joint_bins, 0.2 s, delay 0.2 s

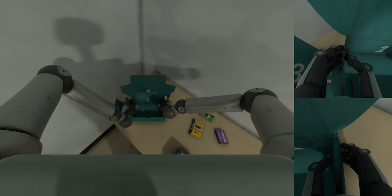R joints 62 35 -113 101 -18 -62 -143, 546 -135 35, 65 -3 -76, -5 -100 0, 9, tips 0 -23 146, 23 3 145, 0 4 145, -23 5 144. L joints 77 18 -146 102 5 -73 -131, 542 116 50, 81 -1 -59, 1 -100 2, 1, tips 0 10 145, 23 -7 146, 0 -9 147, -23 -11 147. Torso joints 821. Base. Head 0 57. Camera 126 0 774, 54 0 -84, 0 -100 0

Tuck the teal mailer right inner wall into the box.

137 122 108 129 151 125 123 31 128 129 128 128 128 128 128 128 128 128 128 128 129 129 128 129 128 128 128 48 128 133 128 128 121 128 128 123 128 128 124 128 128 128 128 128 128 128
